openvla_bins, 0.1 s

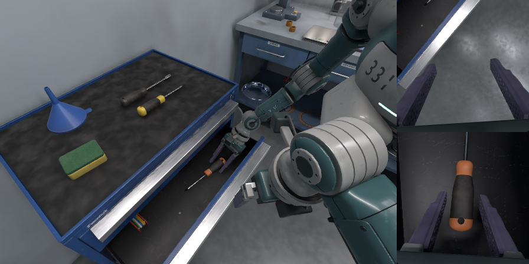R 75 133 828, -48 76 44, -64 -65 42, 47. L 119 127 391, -2 46 89, 99 -11 8, 80. Camera 724, -1 -67 -74

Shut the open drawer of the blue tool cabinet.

130 123 121 128 128 128 149 128 128 128 128 128 128 255
